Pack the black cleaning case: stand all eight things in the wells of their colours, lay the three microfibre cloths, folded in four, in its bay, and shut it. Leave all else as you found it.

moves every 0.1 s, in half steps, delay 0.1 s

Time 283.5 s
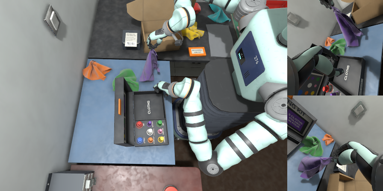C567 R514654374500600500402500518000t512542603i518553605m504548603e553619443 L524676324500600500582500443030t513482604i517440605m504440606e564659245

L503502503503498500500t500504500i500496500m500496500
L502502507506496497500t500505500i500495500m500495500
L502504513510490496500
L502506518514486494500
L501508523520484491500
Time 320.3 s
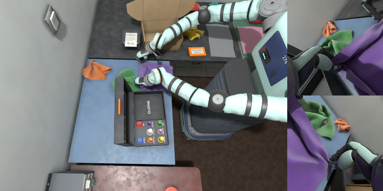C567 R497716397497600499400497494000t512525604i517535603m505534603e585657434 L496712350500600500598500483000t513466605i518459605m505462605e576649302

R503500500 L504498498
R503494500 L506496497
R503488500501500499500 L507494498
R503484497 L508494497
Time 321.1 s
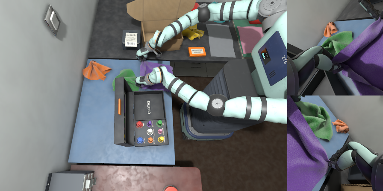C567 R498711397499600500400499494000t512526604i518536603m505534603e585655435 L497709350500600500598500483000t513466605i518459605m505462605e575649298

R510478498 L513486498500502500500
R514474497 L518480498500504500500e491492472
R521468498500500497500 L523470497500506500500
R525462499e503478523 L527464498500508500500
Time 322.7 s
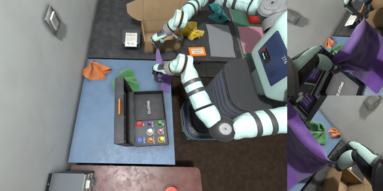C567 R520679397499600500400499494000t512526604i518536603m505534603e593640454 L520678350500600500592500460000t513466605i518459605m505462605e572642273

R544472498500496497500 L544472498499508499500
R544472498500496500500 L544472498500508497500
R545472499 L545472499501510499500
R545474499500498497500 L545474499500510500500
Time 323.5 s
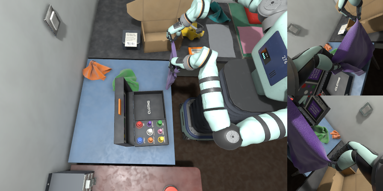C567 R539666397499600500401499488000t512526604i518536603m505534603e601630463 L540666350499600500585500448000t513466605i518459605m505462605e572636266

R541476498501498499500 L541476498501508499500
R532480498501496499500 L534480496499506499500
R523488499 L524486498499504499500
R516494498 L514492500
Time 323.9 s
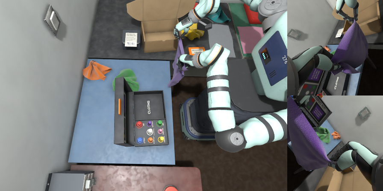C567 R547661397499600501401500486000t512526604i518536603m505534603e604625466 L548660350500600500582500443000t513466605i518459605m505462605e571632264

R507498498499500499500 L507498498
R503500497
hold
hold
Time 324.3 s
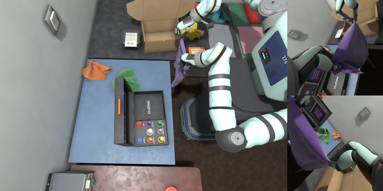C567 R548660397500600500401500486000t512526604i518536603m505534603e605624467 L549660350500600500582500443000t513466605i518459605m505462605e571631264

hold
hold
hold
hold
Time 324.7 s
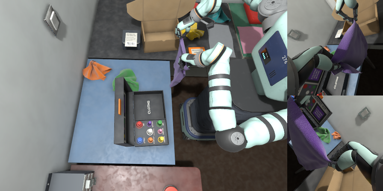C567 R548660397500600500401500486000t512526604i518536603m505534603e605624467 L549660350500600500582500443000t513466605i518459605m505462605e571631264

hold
L501502499
hold
L501502499
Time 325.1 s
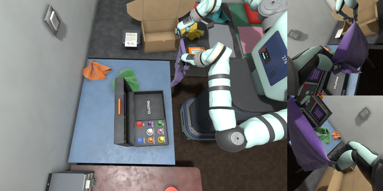C567 R548660397500600500401500486000t512526604i518536603m505534603e605624467 L549660351500600500582500443000t513466605i518459605m505462605e571631264

hold
hold
hold
hold
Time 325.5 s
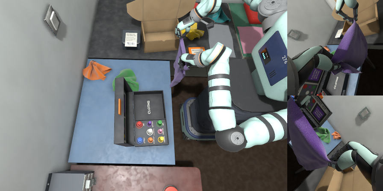C567 R548660397500600500401500486000t512526604i518536603m505534603e605624467 L549660351500600500582500443000t513466605i518459605m505462605e571631264

hold
hold
hold
hold
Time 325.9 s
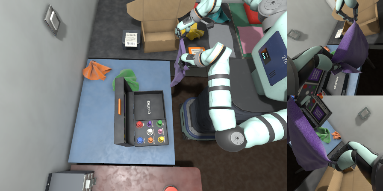C567 R548660397500600500401500486000t512526604i518536603m505534603e605624467 L549660351500600500582500443000t513466605i518459605m505462605e571631264

hold
hold
hold
hold
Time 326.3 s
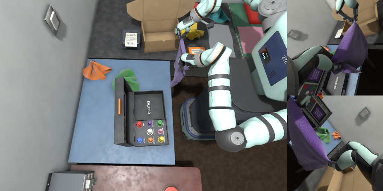C567 R548660397500600500401500486000t512526604i518536603m505534603e605624467 L549660351500600500582500443000t513466605i518459605m505462605e571631264

hold
hold
hold
hold
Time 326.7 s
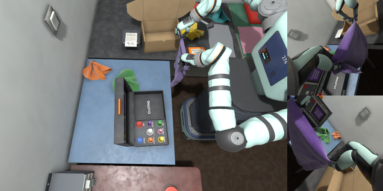C567 R548660397500600500401500486000t512526604i518536603m505534603e605624467 L549660351500600500582500443000t513466605i518459605m505462605e571631264

hold
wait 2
Lt502480492i498512495m500506497
Lt501484494i498509496m499505497
Lt501487495i499507497m499504498
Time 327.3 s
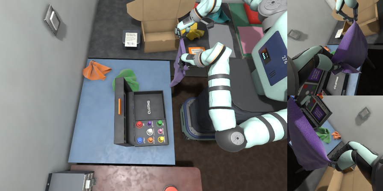C567 R548660397500600500401500486000t512526604i518536603m505534603e605624467 L549660351500600500582500443000t513466605i518460605m505462605e571631264

Lt501489496i500506498m498503498
L503502494t501490497i500505498
L501502490t501491498i499504499m500502499
L503500489t501492498
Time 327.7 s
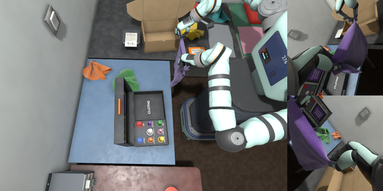C567 R548660397500600500401500486000t512526604i518536603m505534603e605624467 L549660351500600500582500443000t512467605i518459605m503462605e571631263

L503500489t501492498i500503499
L504502490t501493498
L503502491
L501500490t500494498
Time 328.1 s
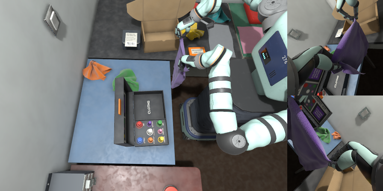C567 R548660397500600500401500486000t512526604i518536603m505534603e605624467 L549660348500600500582500443000t513467605i518458606m503461606e572631262

L501500490m501502499
hold
hold
L503500497
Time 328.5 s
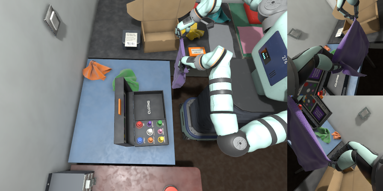C567 R548660397500600500401500486000t512526604i518536603m505534603e605624467 L549660347500600500582500443000t513468605i518457606m504461606e572631260

hold
hold
hold
hold
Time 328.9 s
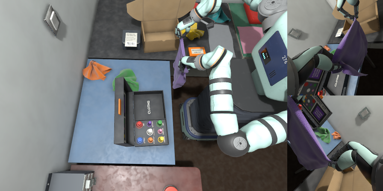C567 R548660397500600500401500486000t512526604i518536603m505534603e605624467 L549660347500600500582500443000t513468605i518457606m504461606e572631260

hold
hold
hold
hold
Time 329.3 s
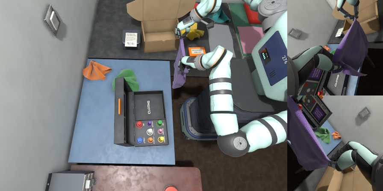C567 R548660397500600500401500486000t512526604i518536603m505534603e605624467 L549660347500600500582500443000t513468605i518457606m504461606e572631260

hold
hold
hold
hold
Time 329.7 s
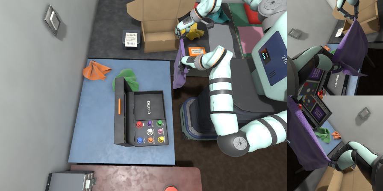C567 R548660397500600500401500486000t512526604i518536603m505534603e605624467 L549660347500600500582500443000t513468605i518457606m504461606e572631260

hold
hold
hold
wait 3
L501502493
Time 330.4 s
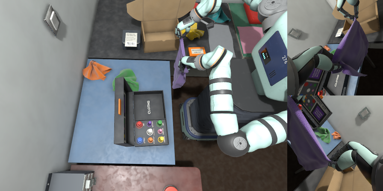C567 R548660397500600500401500486000t512526604i518536603m505534603e605624467 L549660347500600500582500443000t513468605i518457606m504461606e572631260

L501502490
L503500489
L503500489
L503502489
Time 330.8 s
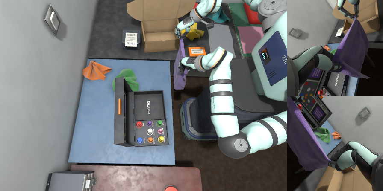C567 R548660397500600500401500486000t512526604i518536603m505534603e605624467 L549660345500600500582500443000t514468606i518457606m504461606e573631259

L503502489
L503502489
L503502489
hold
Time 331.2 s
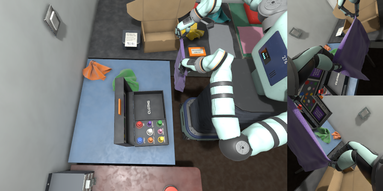C567 R548660396500600500401500486000t512526604i518536603m505534603e605624467 L549660344500600500582500443000t515468606i518457606m504461606e573631257

hold
hold
hold
hold
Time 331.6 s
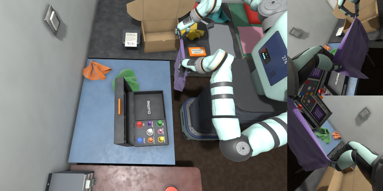C567 R548660396500600500401500486000t512526604i518536603m505534603e605624467 L549660343500600500582500443000t515468606i518457606m504461606e573631257

hold
hold
hold
hold
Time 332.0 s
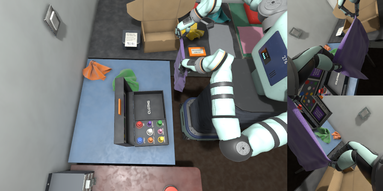C567 R548660396500600500401500486000t512526604i518536603m505534603e605624467 L549660343500600500582500443000t515468606i518457606m504461606e573631257

hold
hold
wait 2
L501500499t498491498i499506498
L501500501t499486495i498510496m500505497
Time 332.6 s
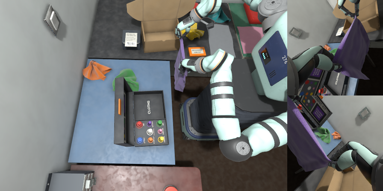C567 R548660396500600500401500486000t512526604i518536603m505534603e605624467 L549660343500600500582500443000t515468606i518457606m504461606e573631257

Lt500479491i498514494m500507496
Lt500477490i498516493m501508496
hold
hold
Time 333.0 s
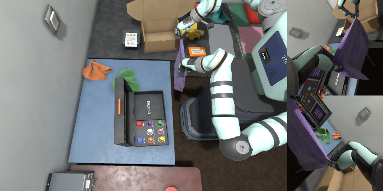C567 R548660396500600500401500486000t512526604i518536603m505534603e605624467 L549660344500600500582500443000t514467605i516457606m502462605e573631257

hold
hold
hold
hold
hold
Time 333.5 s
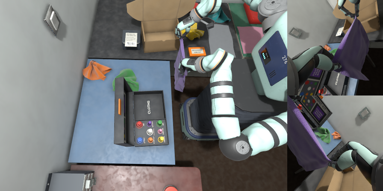C567 R548660396500600500401500486000t512526604i518536603m505534603e605624467 L549660344500600500582500443000t515467605i518457606m502462606e573631257

hold
R501506501 L503508497
R503512503501502501500 L503514500
R503522506501504501500 L502522504
R503532508500506500500 L500532506
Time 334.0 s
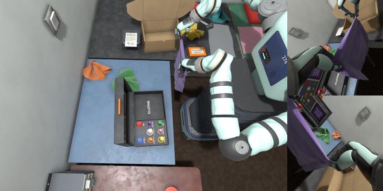C567 R548661397500600500401500487000t512526604i518536603m505534603e605624467 L549661344500600500582500443000t515467605i518457606m502462606e573632258

R502538510500510500500 L502540507
R502544510500510500500 L503546508
R500546511500510500500 L502546510
R499546510501510501500 L497546509
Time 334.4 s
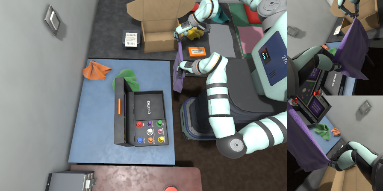C567 R548669399500600500400500493000t512526604i518536603m505534603e606628467 L549669346500600500582500443000t515467605i518457606m502462606e574637259

R493544507503508500500 L492544506
R485542505503508500500 L486542503
R476538502504506501500 L477540501
R472536501506504500500 L472538501
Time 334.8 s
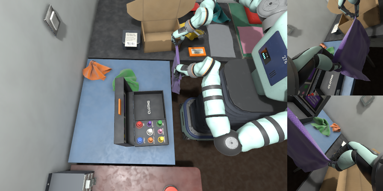C567 R547678401500600501400500499000t512527604i518536603m505534603e606634466 L547677348500600500582500443000t515467605i518457606m502462606e575644261

R470534499506502500500 L469536498
R467532499504502501500 L467534496
R466532498504502501500 L467534499
R466532498507502501500 L467532499
